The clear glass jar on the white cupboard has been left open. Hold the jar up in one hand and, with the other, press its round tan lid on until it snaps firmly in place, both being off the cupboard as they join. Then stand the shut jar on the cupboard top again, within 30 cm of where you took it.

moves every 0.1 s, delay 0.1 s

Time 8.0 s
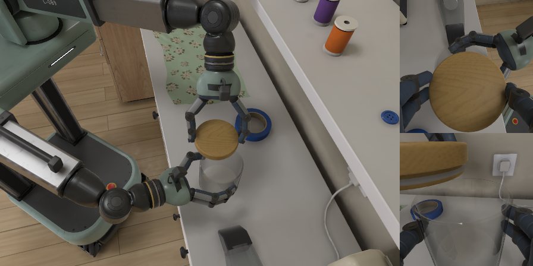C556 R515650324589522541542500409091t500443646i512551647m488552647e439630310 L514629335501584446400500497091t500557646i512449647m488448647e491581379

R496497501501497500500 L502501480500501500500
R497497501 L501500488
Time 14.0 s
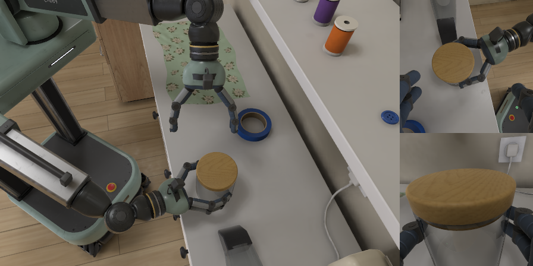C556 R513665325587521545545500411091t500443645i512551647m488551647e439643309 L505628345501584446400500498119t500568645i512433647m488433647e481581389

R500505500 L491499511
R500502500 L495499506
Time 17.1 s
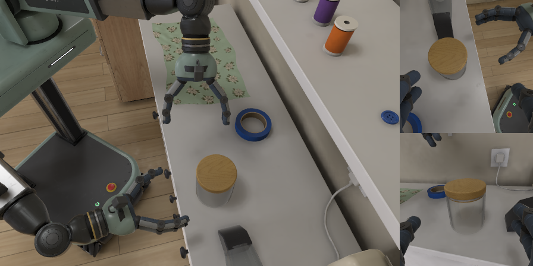C556 R486654311587521544545500411120t500431645i512568647m488568647e415633299 L502628349501584446400500498119t500568645i512433647m488433647e479581392

hold
hold
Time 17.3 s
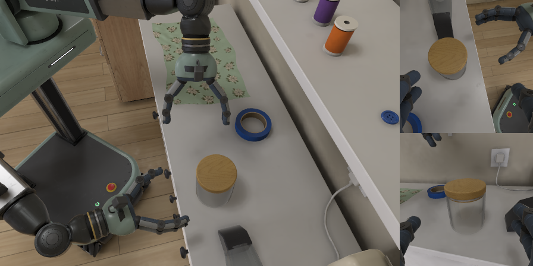C556 R486654311587521544545500411120t500431645i512568647m488568647e415633299 L502628349501584446400500498119t500568645i512433647m488433647e479581392

hold
hold
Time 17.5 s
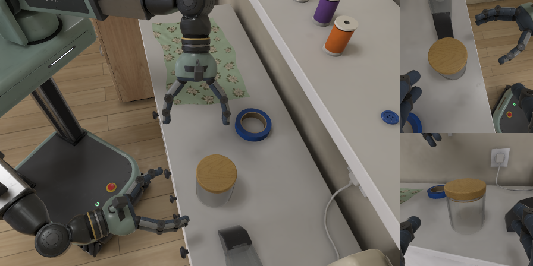C556 R486654311587521544545500411120t500431645i512568647m488568647e415633299 L502628349501584446400500498119t500568645i512433647m488433647e479581392

hold
hold
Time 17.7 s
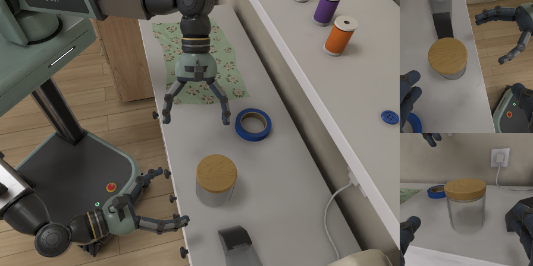C556 R486655311587521544545500411120t500431645i512568647m488568647e415633299 L502628349501584446400500498119t500568645i512433647m488433647e479581392

done
